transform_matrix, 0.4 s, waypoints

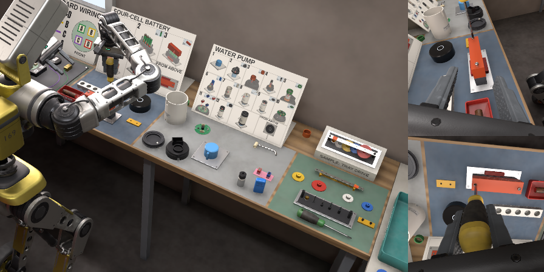R 444 -56 242, 0 0 -100, -38 92 0, 29. L 425 160 166, 5 -91 -42, -92 12 -37, 50. Base. Camera -790 -1109 1381, 67 33 -67, 53 -84 11
right matrix: -0.923 -0.384 -0.001 0.444 -0.384 0.923 0.004 -0.056 0.000 0.004 -1.000 0.242; gripper: 0.029
left matrix: -0.388 -0.920 0.051 0.425 -0.407 0.122 -0.905 0.160 0.827 -0.372 -0.422 0.166; gripper: 0.050
base: 0.000 0.000 0.000

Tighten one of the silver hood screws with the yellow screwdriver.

right matrix: -0.999 -0.033 0.005 0.444 -0.033 0.999 0.000 -0.056 -0.005 0.000 -1.000 0.236; gripper: 0.000
left matrix: -0.384 -0.922 0.050 0.425 -0.407 0.120 -0.906 0.160 0.829 -0.368 -0.421 0.166
